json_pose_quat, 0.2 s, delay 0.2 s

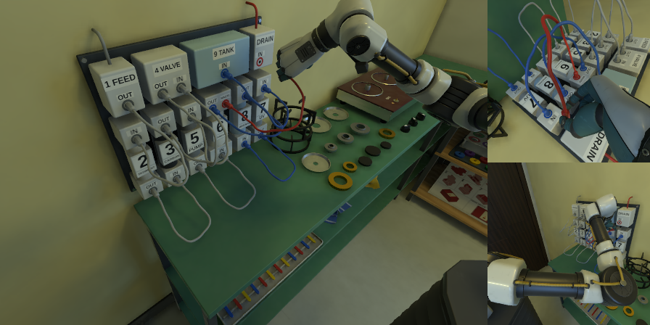R 492 -556 1166, 37 -68 -63, 66 67 -34, 3, tips 15 33 124, 16 59 125, 7 45 63, -10 42 56, -22 42 51. Base. Camera 436 169 1481, 17 -72 -67, -97 -24 1
{"arm": {"position": [0.492, -0.556, 1.166], "rotation": [0.312, 0.278, 0.859, -0.297], "gripper": 0.003, "thumb": [0.015, 0.033, 0.124], "index": [0.016, 0.059, 0.125], "middle": [0.007, 0.045, 0.063], "ring": [-0.010, 0.042, 0.056], "little": [-0.022, 0.042, 0.051]}, "base": [0.000, 0.000, 0.000]}

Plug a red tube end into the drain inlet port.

{"arm": {"position": [0.535, -0.574, 1.176], "rotation": [0.344, 0.205, 0.873, -0.279], "gripper": 0.000, "thumb": [0.018, 0.047, 0.120], "index": [0.018, 0.046, 0.121], "middle": [0.007, 0.046, 0.062]}}
